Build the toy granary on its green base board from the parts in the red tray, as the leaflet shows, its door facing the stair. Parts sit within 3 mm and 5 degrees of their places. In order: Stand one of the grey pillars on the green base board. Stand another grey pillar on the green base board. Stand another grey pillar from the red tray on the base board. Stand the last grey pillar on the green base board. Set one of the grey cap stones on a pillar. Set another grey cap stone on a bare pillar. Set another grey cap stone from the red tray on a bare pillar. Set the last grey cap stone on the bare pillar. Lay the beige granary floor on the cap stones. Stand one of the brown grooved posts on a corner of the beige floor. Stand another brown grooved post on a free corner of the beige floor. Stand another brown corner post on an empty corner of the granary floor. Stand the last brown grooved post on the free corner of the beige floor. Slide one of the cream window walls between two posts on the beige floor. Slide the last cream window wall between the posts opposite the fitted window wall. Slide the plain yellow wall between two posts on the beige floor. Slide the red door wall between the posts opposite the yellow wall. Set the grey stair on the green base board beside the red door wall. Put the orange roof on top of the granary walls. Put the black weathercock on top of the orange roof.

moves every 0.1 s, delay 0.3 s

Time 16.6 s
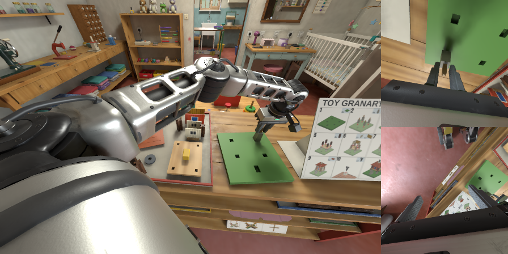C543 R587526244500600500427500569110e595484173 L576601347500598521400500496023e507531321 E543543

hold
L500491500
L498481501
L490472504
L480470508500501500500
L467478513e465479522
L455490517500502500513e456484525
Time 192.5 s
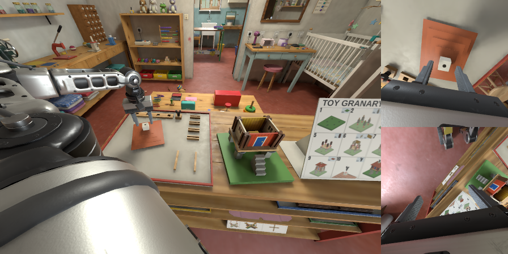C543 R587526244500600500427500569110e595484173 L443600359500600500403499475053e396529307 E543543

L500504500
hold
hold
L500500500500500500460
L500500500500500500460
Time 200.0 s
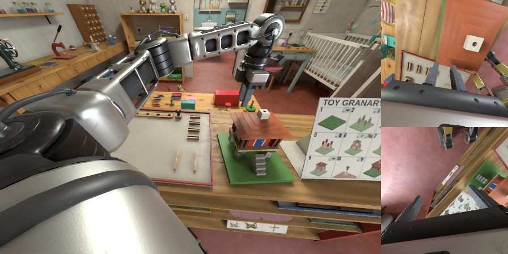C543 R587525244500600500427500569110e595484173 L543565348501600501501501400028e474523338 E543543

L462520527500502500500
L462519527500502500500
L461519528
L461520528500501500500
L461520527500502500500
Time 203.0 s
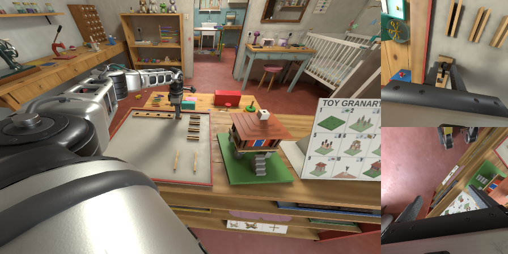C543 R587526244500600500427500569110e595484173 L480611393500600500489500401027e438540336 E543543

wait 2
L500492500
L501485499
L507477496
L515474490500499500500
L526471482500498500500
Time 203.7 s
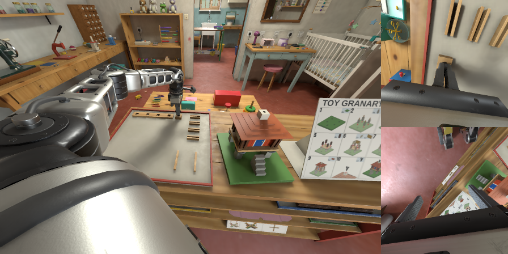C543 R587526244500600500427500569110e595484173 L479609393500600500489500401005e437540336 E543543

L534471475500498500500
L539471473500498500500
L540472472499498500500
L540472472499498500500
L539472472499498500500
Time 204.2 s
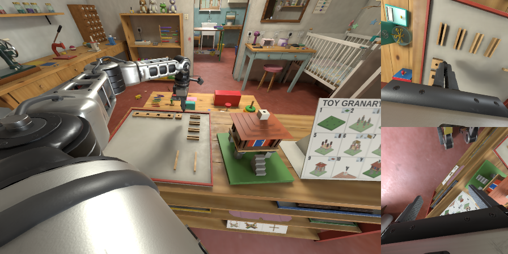C543 R587526244500600500427500569110e595484173 L490595386500600501492501400005e437536337 E543543

Re499500500 L539472472500498500500e523488504
L539473472500498500500
L539472472
L540472472499498500500
L540472473
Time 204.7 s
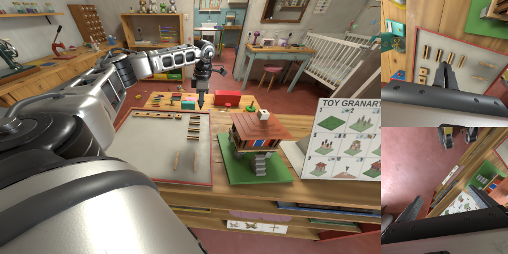C543 R587526244500600500427500569110e595484173 L511580371500600501495501400005e447531339 E543543

L539473473500498500500
L539472472500498500500
L539472472500498500500
L539473472500498500500e538481489
L539475472500498499500e536474486
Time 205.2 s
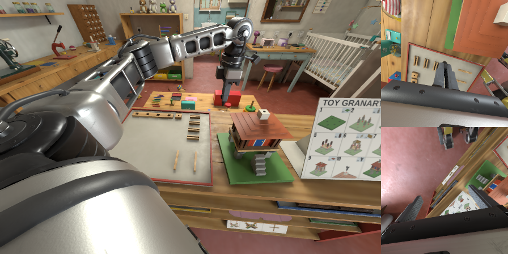C543 R587526244500600500427500569110e594484173 L530566357500600500498500400005e464525339 E543543

L538479473500498499500
L534486476
L525500483500499500500
L515510490
L507513496
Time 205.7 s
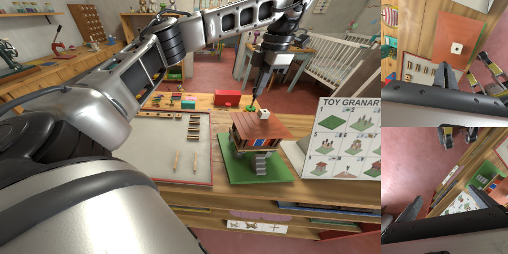C543 R587525244500600500427500569110e594484173 L553550341500600500503500400005e484514333 E543543

L502509499
L500505500
hold
hold
hold
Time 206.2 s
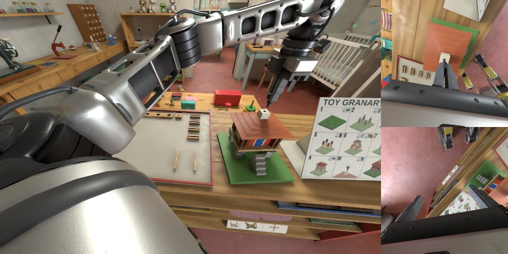C543 R587525244500600500427500569110e594484173 L561553335500600500504500400005e491514330 E543543

L499505500
L499510500
L499511500
L500509500
L500507500
L500506500
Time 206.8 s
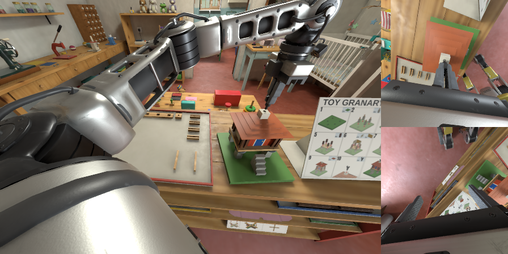C543 R587525244500600500427500569110e594484173 L561556335500600500504500400005e490516331 E543543

L500506500
L500506500
L500505500
L500504500
hold
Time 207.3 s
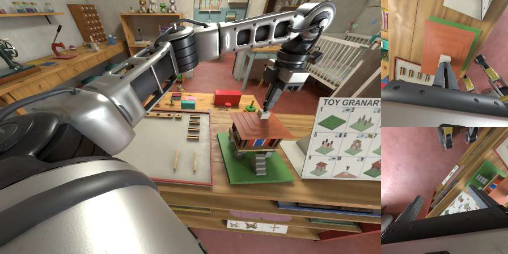C543 R587525244500600500427500569110e594484173 L561560335500600500504500400005e490518331 E543543

hold
L500502500500500500515
hold
L500501500
hold
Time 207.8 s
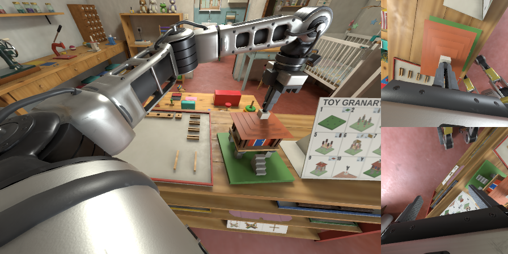C543 R587525244500600500427500569110e594484173 L561561335500600500504500400005e490518332 E543543

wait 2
L500492500
L499484499
L493478495
L485477490
L474484483
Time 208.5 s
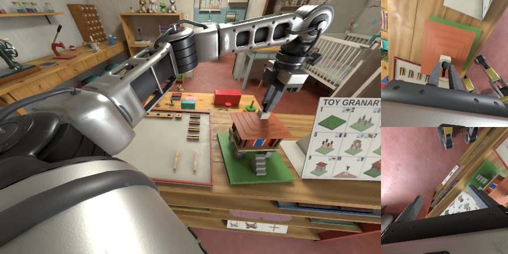C543 R587525244500600500427500569110e594484173 L561560335500600500504500400020e490518331 E543543

L466493477499499500540
L463499475e465491509
L463500475e467488506
L465500476
L469501478
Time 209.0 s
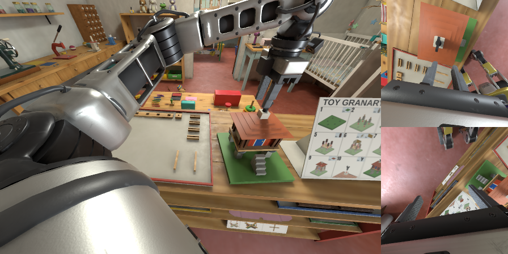C543 R587525244500600500427500569110e594484173 L548551327500600500504500400050e481514334 E543543

L476501483
L482500488
L489500492
L494500495
L497500498
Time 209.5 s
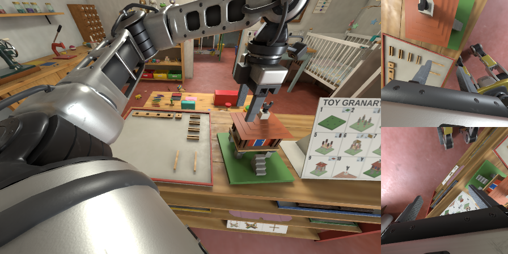C543 R587525244500600500427500569110e594484173 L533552317501600500504500400060e466512337 E543543

hold
hold
hold
hold
hold
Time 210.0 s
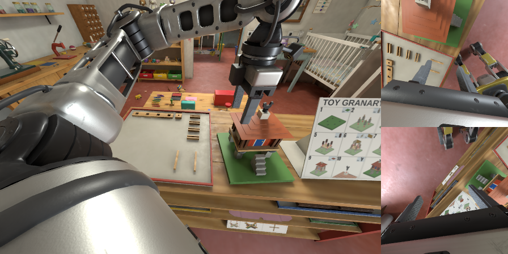C543 R587525244500600500427500569110e594484173 L530551314500600500505500400060e463512337 E543543

hold
hold
hold
hold
hold
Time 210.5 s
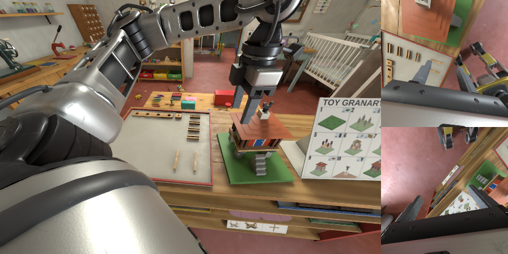C543 R587525244500600500427500569110e594484173 L530551314500600500505500400060e463512337 E543543

hold
hold
hold
hold
hold
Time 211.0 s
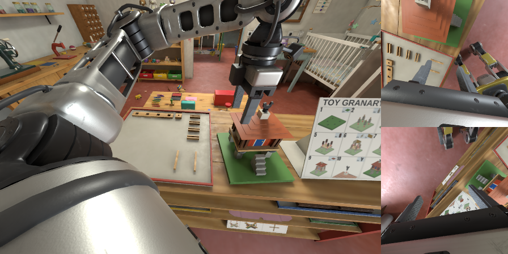C543 R587525244500600500427500569110e594484173 L530551314500600500505500400060e463512337 E543543

done
